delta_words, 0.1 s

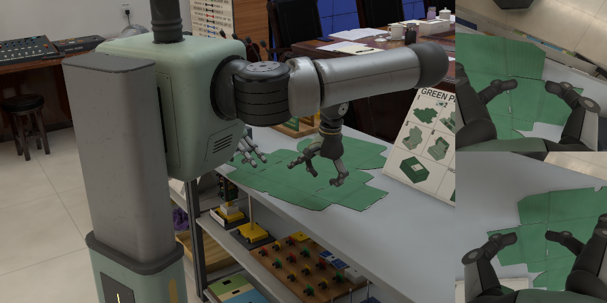R 227 659 1334, -10 99 10, -69 -14 71, 43, tips 0 -31 129, 23 103 129, 0 29 130, -23 103 129. L -13 701 1593, 10 99 -10, -69 14 71, 42, tips 0 31 129, 23 -103 129, 0 -29 130, -23 -103 129. Base. Camera 738, -3 38 92, 100 7 0

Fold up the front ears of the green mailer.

R right 1 down 7 close 1t500500500i500499500m500499500r500499500 L down 1 open 1t500501500i500501500m500500501r500501500 B500500500
